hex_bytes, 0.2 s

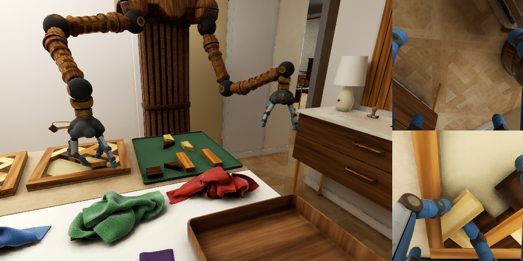R -420 403 817, 0 100 0, 39 0 92, 34, tips 0 -27 178, 119 0 176, 0 26 178, -116 0 177. L 464 348 1192, 0 100 0, -90 0 -43, 195, tips 0 110 179, 110 0 179, 0 -110 179, -110 0 179. Base. Camera 466, 0 32 95, 100 -1 0

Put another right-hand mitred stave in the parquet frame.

80280A7FD800800800E6A8008008007D080080E800800800800800800800800800800800800000800800800800800800800800800800800800800800800
